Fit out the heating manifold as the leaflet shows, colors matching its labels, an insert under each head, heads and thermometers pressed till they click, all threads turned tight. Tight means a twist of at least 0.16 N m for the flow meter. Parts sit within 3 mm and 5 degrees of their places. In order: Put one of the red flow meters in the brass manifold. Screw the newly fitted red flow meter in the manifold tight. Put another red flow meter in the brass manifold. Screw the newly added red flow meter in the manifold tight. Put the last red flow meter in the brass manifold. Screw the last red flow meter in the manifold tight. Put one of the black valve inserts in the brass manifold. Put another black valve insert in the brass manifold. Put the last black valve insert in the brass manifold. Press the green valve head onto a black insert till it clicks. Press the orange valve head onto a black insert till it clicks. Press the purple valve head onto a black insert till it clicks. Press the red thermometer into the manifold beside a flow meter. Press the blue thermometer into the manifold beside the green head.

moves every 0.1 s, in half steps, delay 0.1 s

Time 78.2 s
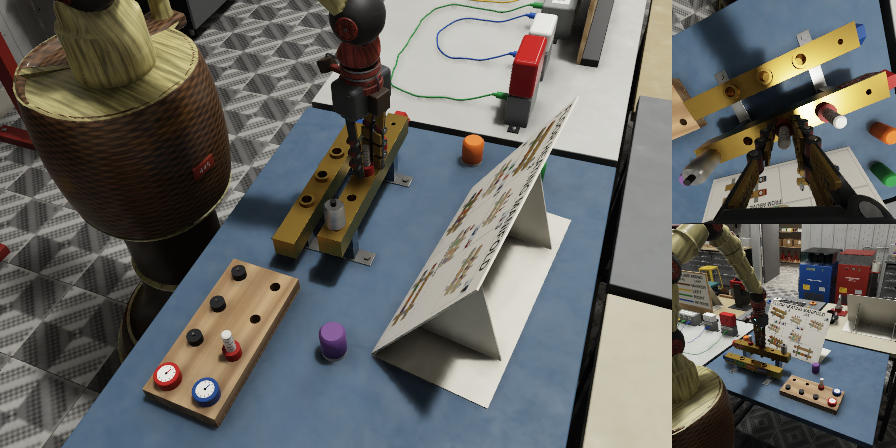C547 R497687455500600500576500565026e436536483

R498496500502614500500
R498496500502594500500
R498496500500568500500
R498496500500544500500
R498496500500530500500
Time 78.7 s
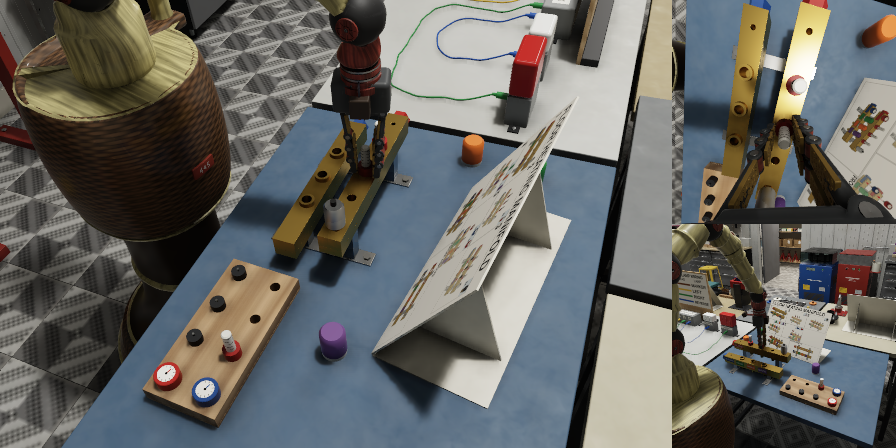C547 R497687455499600500599501484026e436536483

R498496500500516500500
hold
hold
R498496500500502500518
hold
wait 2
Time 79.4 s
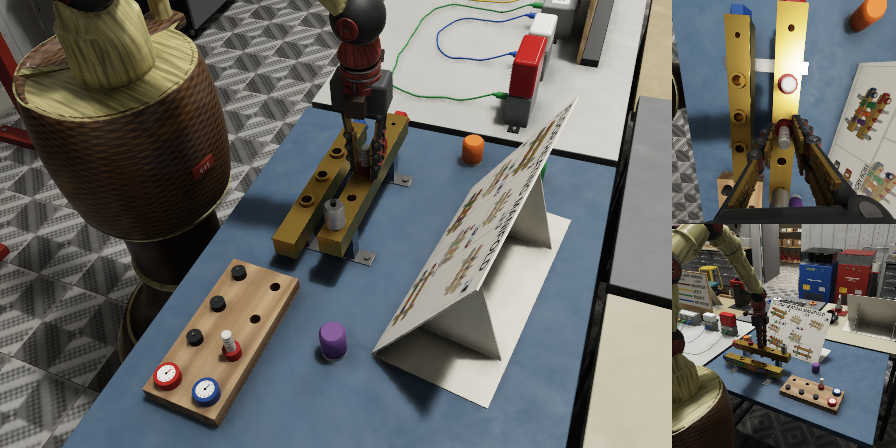C547 R497687455499600500596501471026e436536483

hold
hold
hold
hold
R496490500500498500500
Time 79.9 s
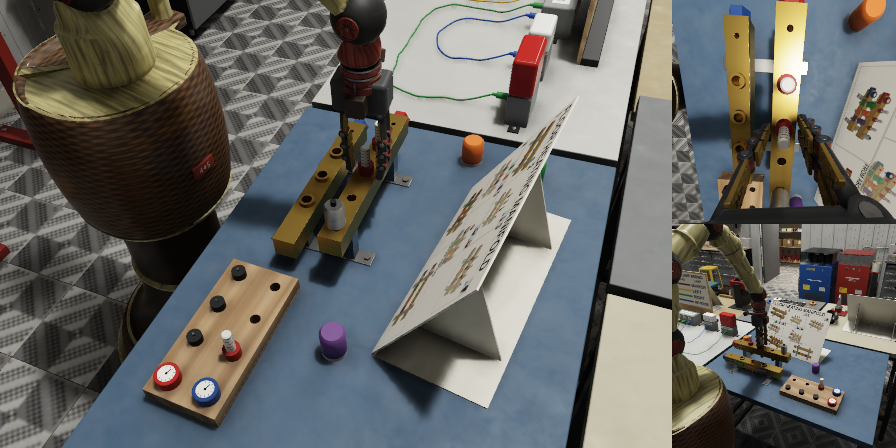C547 R497687455499600500596501471044e436536483

R496478500500494500500
R498458500500486500500
R496432498500474500500
R493412493500468500500
R484410481500466500500
